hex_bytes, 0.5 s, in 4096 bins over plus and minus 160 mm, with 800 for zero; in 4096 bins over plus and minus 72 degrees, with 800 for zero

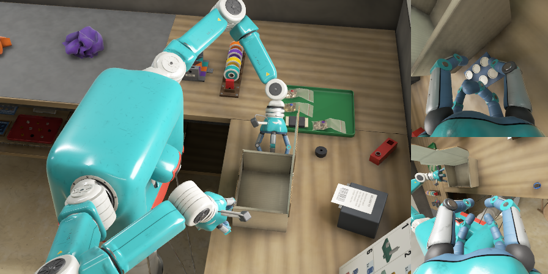R 19 1140 923, 28 81 51, -80 49 -34, 30, tips 0 -22 123, 22 0 123, 0 21 123, -22 0 123. L 194 1437 1398, -8 73 -68, -99 0 11, 52, tips 0 30 127, 35 0 123, 0 -35 126, 17 0 79. Base. Camera 1454, -1 69 72, 100 1 0

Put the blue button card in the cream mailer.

8067FC803800800800C4580080080080080080080080080080080080088A80474F800800800C1A800800800800800800800800800800800800800800800
